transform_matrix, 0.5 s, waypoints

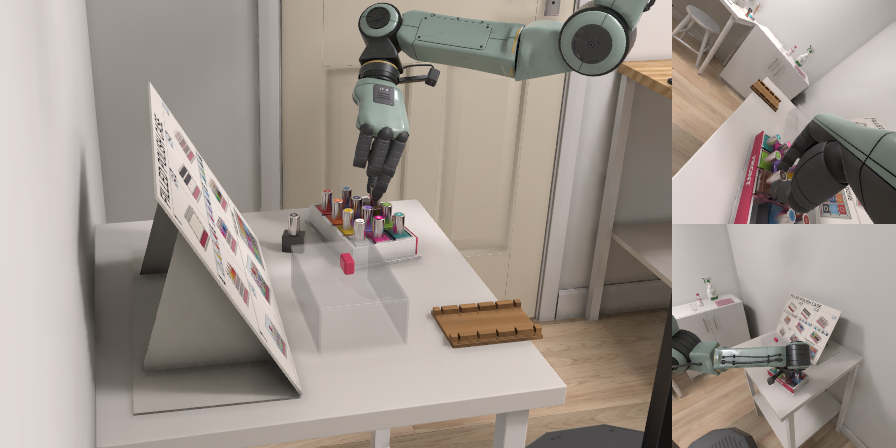R 487 -134 81, 22 9 -97, 12 99 12, 4, tips 19 39 148, 21 71 150, 8 54 76, -14 51 67. Base. Camera 865 1152 632, -22 -88 -42, -97 23 2
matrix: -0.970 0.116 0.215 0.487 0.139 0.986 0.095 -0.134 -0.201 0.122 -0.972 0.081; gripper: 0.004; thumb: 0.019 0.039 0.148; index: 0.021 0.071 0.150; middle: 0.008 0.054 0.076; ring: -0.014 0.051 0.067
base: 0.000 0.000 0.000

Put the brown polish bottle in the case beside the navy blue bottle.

matrix: -0.970 0.117 0.212 0.487 0.140 0.986 0.094 -0.134 -0.198 0.120 -0.973 0.067; gripper: 0.000; thumb: 0.020 0.048 0.146; index: 0.023 0.063 0.147; middle: 0.008 0.053 0.076
